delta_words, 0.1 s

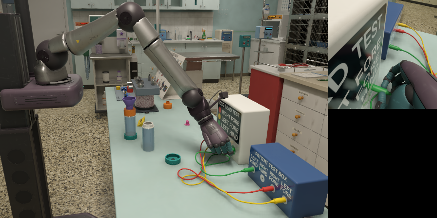R 231 455 883, 43 88 21, 22 13 -97, 0, tips 17 35 106, 18 57 109, 7 45 63, -10 43 56, -22 42 51. Base. Camera 486, 0 31 95, 100 0 0

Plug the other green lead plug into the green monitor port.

R left 2 tipaway 0 close 1t502513493i503487492m500500500r500500500l501499499 B500500500
